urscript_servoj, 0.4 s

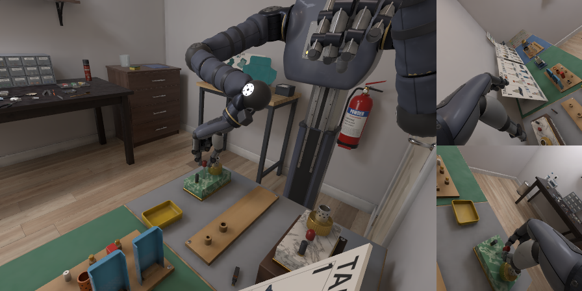R joints 67 19 -91 91 38 -108 129, 539 -107 89, 3 -3 -100, 54 -84 4, 2, tips 16 35 124, 16 59 125, 7 45 63, -10 42 56, -22 42 51. L joints 58 13 -19 105 17 -111 24, 610 165 387, 17 0 -99, -99 0 -17, 96, tips 15 12 123, 21 -106 124, 4 -106 125, -13 -107 122, -28 -104 102. Torso joints 803. Camera 940 250 404, -71 -56 -44, -64 76 7
servoj([1.1693, 0.3268, -1.5893, 1.5945, 0.6589, -1.8834, 2.2575]) # right
rq_move(249) # right
set_thumb([0.016, 0.035, 0.124]) # right
set_index([0.016, 0.059, 0.125]) # right
set_middle([0.007, 0.045, 0.063]) # right
set_ring([-0.010, 0.042, 0.056]) # right
set_little([-0.022, 0.042, 0.051]) # right
servoj([1.0109, 0.2248, -0.3397, 1.8406, 0.2904, -1.9381, 0.4102]) # left
rq_move(0) # left
set_thumb([0.015, 0.012, 0.123]) # left
set_index([0.021, -0.106, 0.124]) # left
set_middle([0.004, -0.106, 0.125]) # left
set_ring([-0.013, -0.107, 0.122]) # left
set_little([-0.028, -0.104, 0.102]) # left
set_torso([0.803])

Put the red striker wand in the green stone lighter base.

servoj([1.1773, 0.2542, -1.5814, 1.4662, 0.7588, -1.9604, 2.4211]) # right
rq_move(255) # right
set_thumb([0.016, 0.046, 0.120]) # right
set_index([0.018, 0.048, 0.121]) # right
set_middle([0.007, 0.045, 0.064]) # right
set_ring([-0.011, 0.042, 0.056]) # right
set_little([-0.021, 0.041, 0.051]) # right
servoj([1.0144, 0.2238, -0.3394, 1.8396, 0.2910, -1.9407, 0.4101]) # left
set_torso([0.802])
